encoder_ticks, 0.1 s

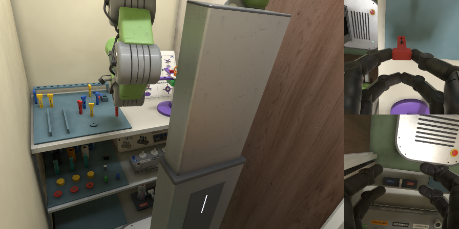R joints -4 -12 -10 84 155 88 58, 215 -185 665, -21 0 -98, -17 99 3, 50, tips 18 -33 147, 18 33 147, -18 33 147, -18 -33 147. L joints -9 -45 75 76 135 133 -33, 381 132 975, 1 -7 -100, 99 10 1, 19, tips 18 17 146, 18 -18 146, -18 -5 141, -18 5 142. Torso joints 834. Base. Camera -535 403 1469, 74 -46 -49, -46 -88 13
2004,1910,1933,3006,3811,3049,2707,50,18,-33,147,18,33,147,-18,33,147,-18,-33,147,1945,1541,2899,2917,3587,3561,1673,19,18,17,146,18,-18,146,-18,-5,141,-18,5,142,834,0,0,2048

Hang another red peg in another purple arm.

2005,1911,1933,3006,3811,3049,2707,50,18,-33,147,18,33,147,-18,33,147,-18,-34,147,1854,1570,2988,2859,3502,3677,1674,5,18,-10,132,18,22,123,-18,19,127,-18,-19,126,834,0,0,2048
